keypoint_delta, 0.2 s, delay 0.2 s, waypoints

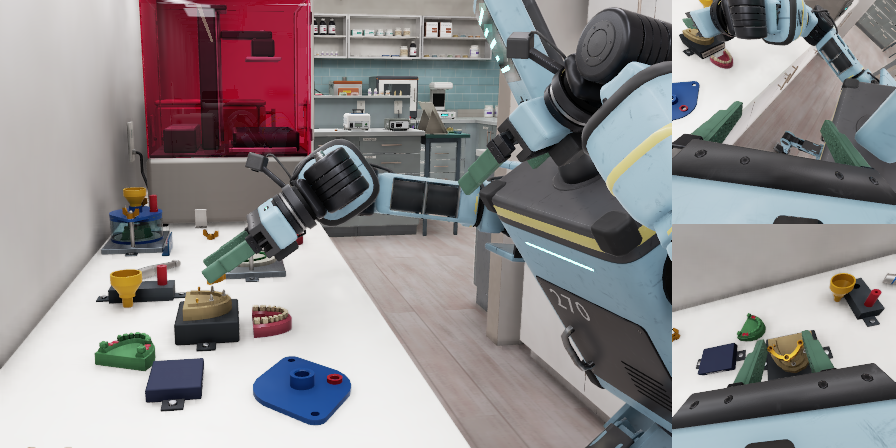R -169 239 867, -82 56 -14, -16 1 99, 49. L 203 93 781, -35 62 70, 80 -19 57, 110. Base. Camera 334, 0 20 98, 100 0 0

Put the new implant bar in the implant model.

R500510505498500512502500492 L499500500501500499501501499 B500499500
